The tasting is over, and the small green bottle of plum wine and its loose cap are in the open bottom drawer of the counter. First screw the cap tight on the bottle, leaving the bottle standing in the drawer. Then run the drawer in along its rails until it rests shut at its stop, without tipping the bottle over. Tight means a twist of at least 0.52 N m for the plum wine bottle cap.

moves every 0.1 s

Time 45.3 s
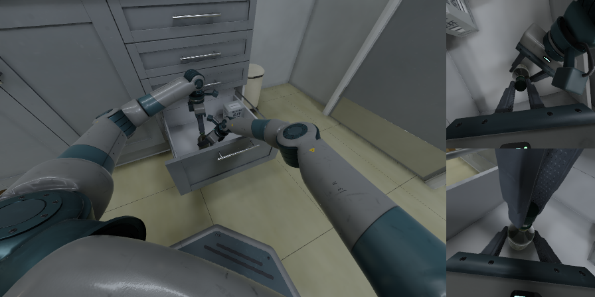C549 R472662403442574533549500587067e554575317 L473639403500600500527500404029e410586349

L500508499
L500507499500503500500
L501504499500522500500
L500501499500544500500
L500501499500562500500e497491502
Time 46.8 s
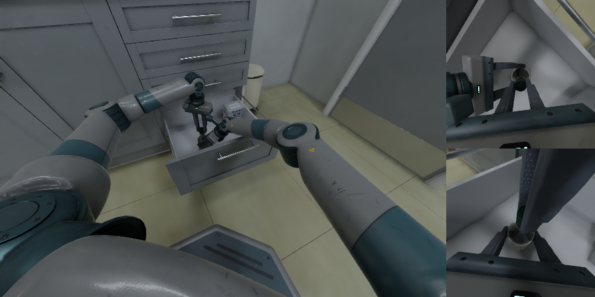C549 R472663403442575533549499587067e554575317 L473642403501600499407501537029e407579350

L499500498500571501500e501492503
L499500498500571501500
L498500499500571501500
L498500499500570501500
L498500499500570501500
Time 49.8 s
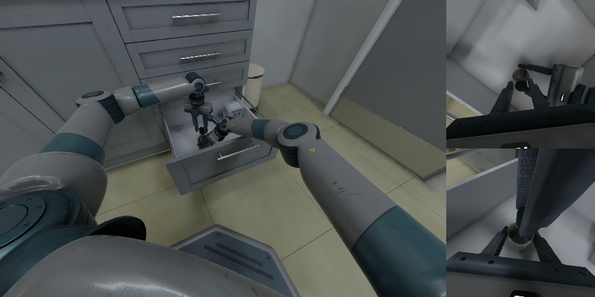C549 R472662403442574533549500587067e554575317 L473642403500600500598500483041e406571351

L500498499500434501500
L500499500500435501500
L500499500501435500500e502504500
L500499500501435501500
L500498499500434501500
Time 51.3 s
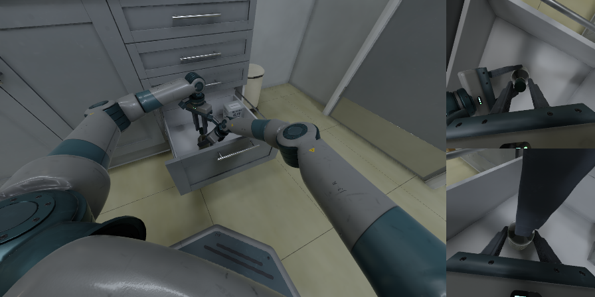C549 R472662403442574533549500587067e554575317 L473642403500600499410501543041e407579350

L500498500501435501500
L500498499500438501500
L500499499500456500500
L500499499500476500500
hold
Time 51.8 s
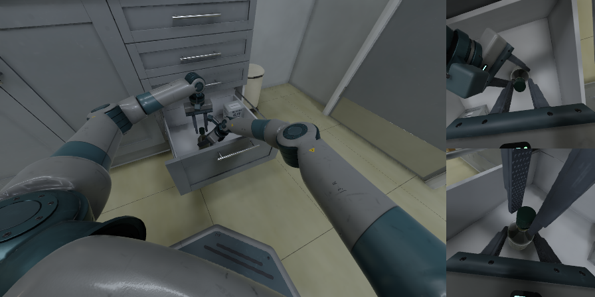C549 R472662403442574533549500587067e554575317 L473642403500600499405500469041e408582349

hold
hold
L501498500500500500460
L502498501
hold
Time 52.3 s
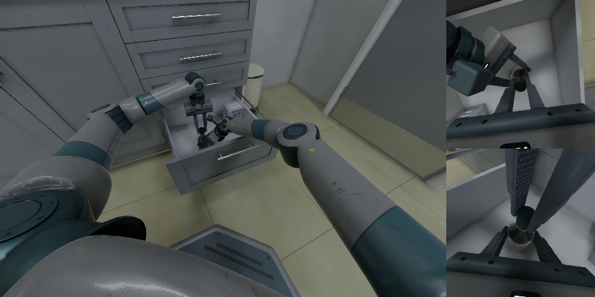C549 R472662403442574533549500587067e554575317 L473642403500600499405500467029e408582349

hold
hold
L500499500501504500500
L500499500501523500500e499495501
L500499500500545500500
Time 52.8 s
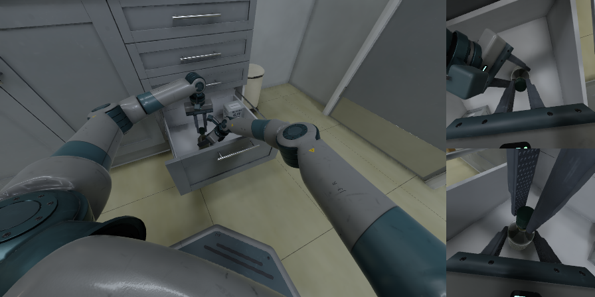C549 R472663403442574533549500587067e554575317 L473642403500600499402500480029e408581350

L500499500500562499500
L500499500500568499500
R500498499501500500500 L500499499500570499500
L500499499500570500500
L501499499500570500500e500492502
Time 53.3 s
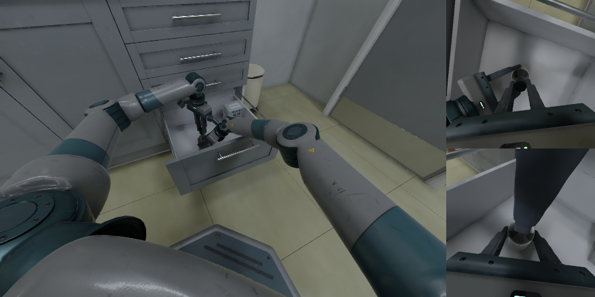C549 R472663404442574533549500587067e554575317 L473643403500600499429500571029e408579350

L500499500500570500500
L500499500500570500500
L500499500500570500500
L500499500500570500500
L500499499500570500500
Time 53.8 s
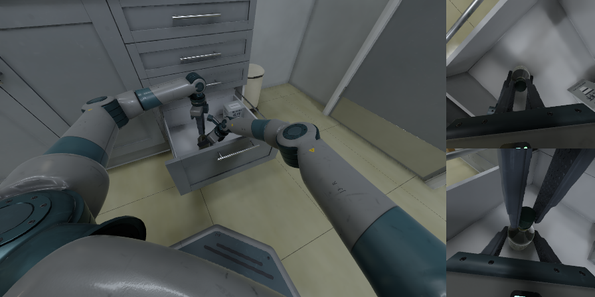C549 R472662404442574533549500587067e554575317 L473643403500600500524500597029e407576351

L500499500500570500500e501493502
L500499500500570500500
L500499500500570500500
L500499499500568500500
L500499499500559500500
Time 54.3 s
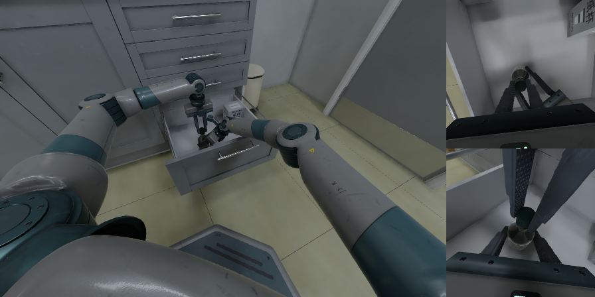C549 R472663404442574533550500587067e554576317 L473643403500600500595500532029e406573351

L500499500500550501500
L500499500500542501500
L500499500500540501500
L500499499500540500500e503495503
L500499499500541500500
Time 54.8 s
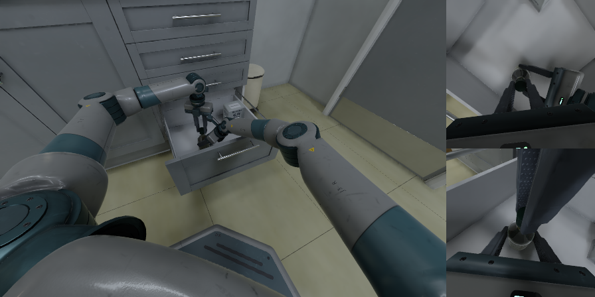C549 R472663404442574535551500586067e554575317 L473643403500600500596500473030e406572351

L501499499500542500500
L500499499500539500500
L500499499500529500500
L500499499500518500500
hold
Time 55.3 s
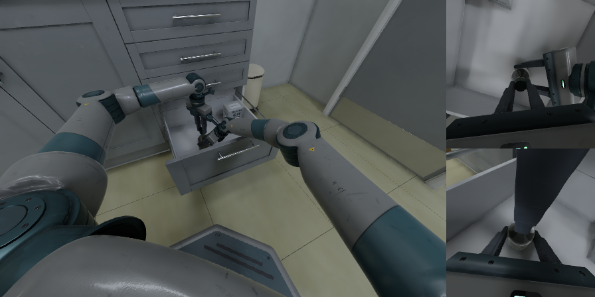C549 R472663404443574535552500586067e554574318 L473643403500600500578500438030e406571351

hold
hold
R500498497500497500535 L501498499500503500521
hold
hold
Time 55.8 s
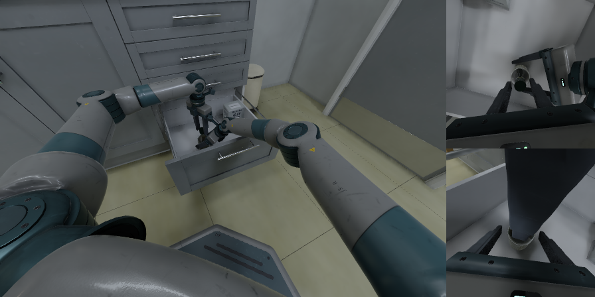C549 R472663404442574534550500586102e554575317 L474643403500600500577500436050e406571351

L500499500
R501496498 L500497500500500500500
R505483497 L499486500502497501500
R511466496 L499472499503493501500
R518450498 L498457497505489502500
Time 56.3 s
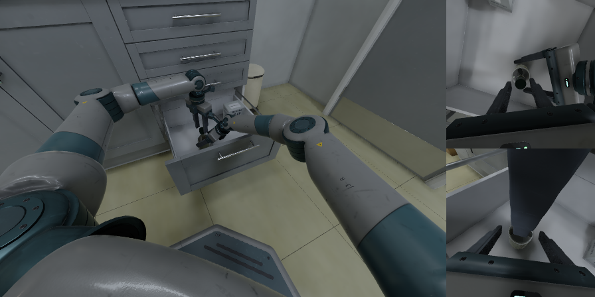C549 R474656403442574534550500587102e558570318 L473638403499600502579502439050e406569351

R524442500 L497451493506487502500
R530442504 L498450487506486502500
R536444507 L499452480506486502500
R544451510 L504458471506486502500
R549456510 L510465464506487501500e495485499
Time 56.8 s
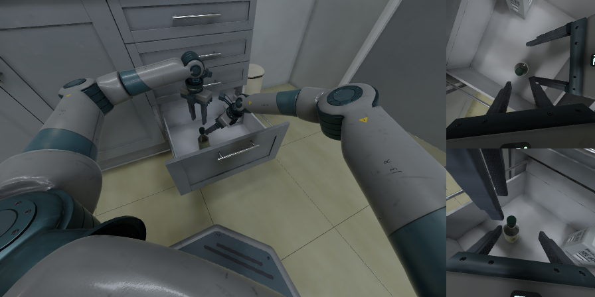C549 R488634406442574534550500587102e572551320 L473618396495599511590509457050e402562351

R555463507 L517474459507487501500
R558467501 L522480458506486501500
R560471494 L527486457506486501500
R560474487 L529489458506486500500e522492510
R559476480 L531492458507487500500e527483512
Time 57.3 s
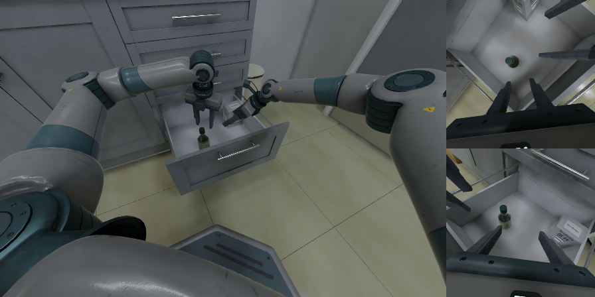C549 R513621405442574534550499587102e592542315 L483611379492598520596513477050e405558352

R559477475 L532493458507487500500
R557479470 L533496458507487500500
R556479468 L534496459506487499500
R555479466 L534497460507487499500
R555480466 L535499461507487498500e550451510
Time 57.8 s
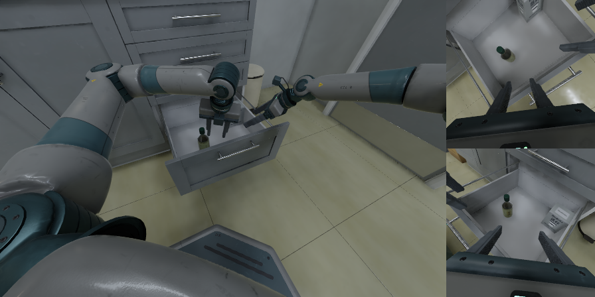C549 R537613393442574534550499587102e615532304 L497610362488595528599514497050e421554358

R555482465 L535502462507487498500e556440507
R555482464 L535502463508486498500e561443505
R555483464 L536506462507486498500e567468503
R555483465 L537510465507486498500e569481501
R556484466 L537517471507487497500e568493498
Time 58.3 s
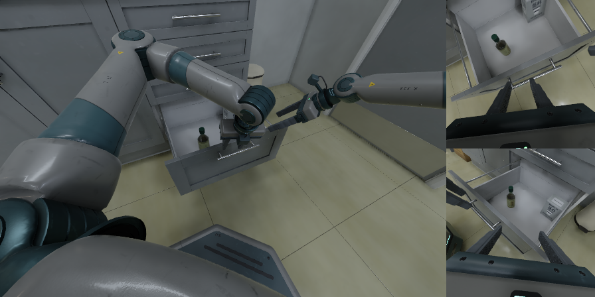C549 R560605378442574534550499587102e634526287 L512612347484592536598510518050e446536361

R556483467 L535524477508487497500e564502497
R557485469 L529534487508488497500e557509495
R557486471 L521541497508488497500e546514495
R556488475 L511543505508490497500e529520498
R550491480 L503540508507492497500e516525500
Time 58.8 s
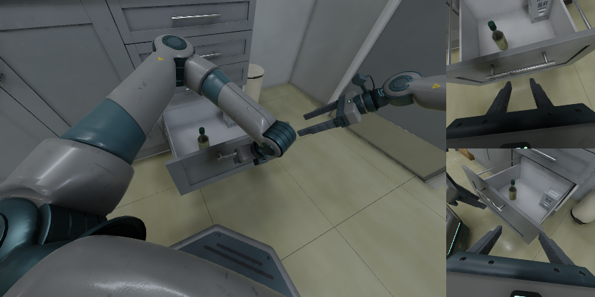C549 R584600367442574534550499587102e649526268 L522628344480588544593504535050e469539360

R534494488 L500528506
hold
hold
L499499500
hold
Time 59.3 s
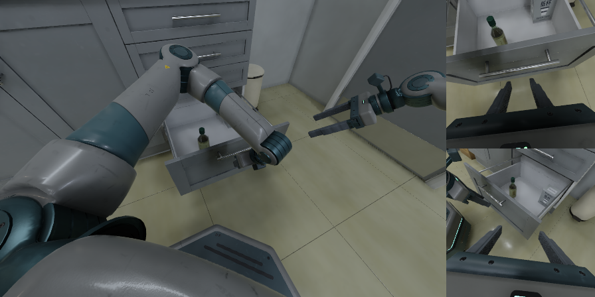C549 R590599364442574533549500587102e653527263 L522633345480587546593501538050e471544360

hold
hold
hold
R498499500 L499500500
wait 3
L496499506500499499500
L493499513501497499500
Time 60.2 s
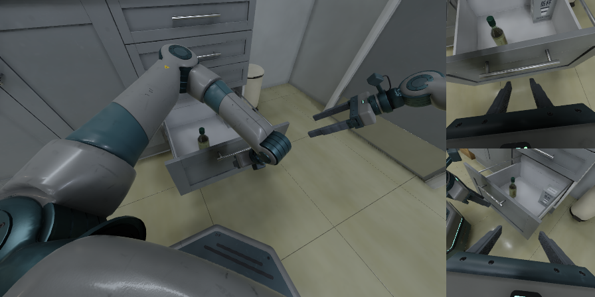C549 R590599365442574533549500587102e652527263 L522633346480587546593501538050e471544360

L491499519
L491499520
L490499521
R499498500 L489499523
L487499529
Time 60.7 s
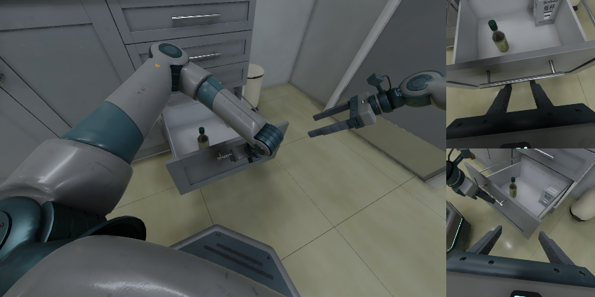C549 R590599364442574533549500587102e652527263 L518634353480587546592500540050e463543361

L484499536
R499499500 L481499544
L478499550
L475498557
L474498561
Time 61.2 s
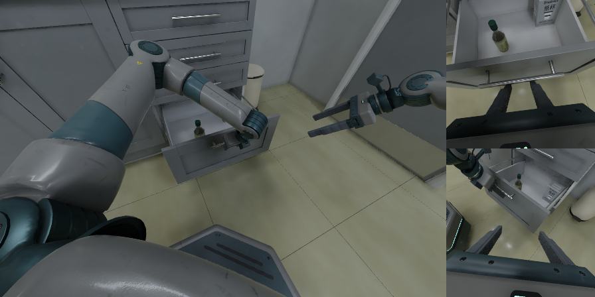C549 R590599365442574533549500587102e652527263 L510634371479587545591500541051e449542362

L473498563
L473498563e467498498
L473497563e470496497
L473497563
L473497562
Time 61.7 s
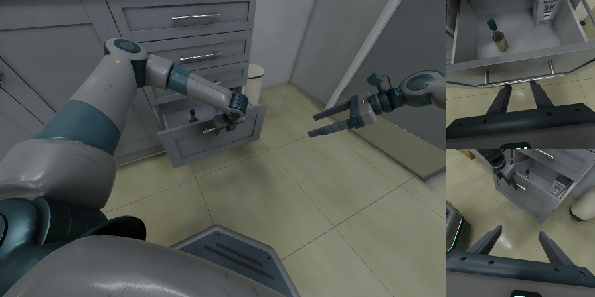C549 R590599365442574533549500587102e652527263 L499634396480587545591500540051e435541361

L473497562
L474497561
L474497561
L476496557
L478496553e499504500
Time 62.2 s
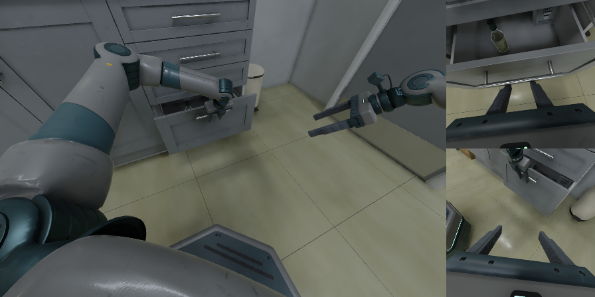C549 R590598365442574533549500587102e653527263 L488634422480587545591500541051e429543360

L481496545
L483497539
L485497533
L487497529
L489497525
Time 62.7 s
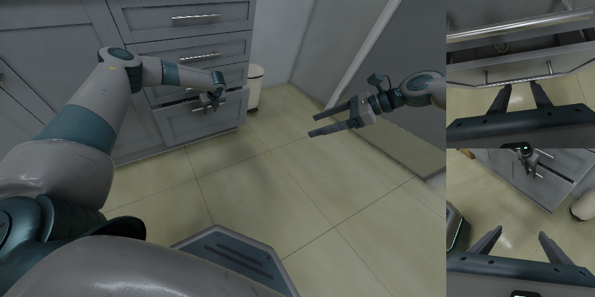C549 R590599364442574533549500587102e653527263 L481634438480587545591500540050e430546360

L491497521
L493497518
L494497515
L494497514
L495498511
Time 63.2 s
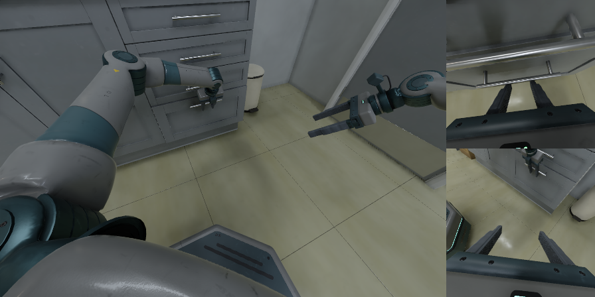C549 R590599364442574533549500587102e653527263 L478633447480586546592500540050e432547361

L496500507
hold
hold
hold
L502498492500501500540
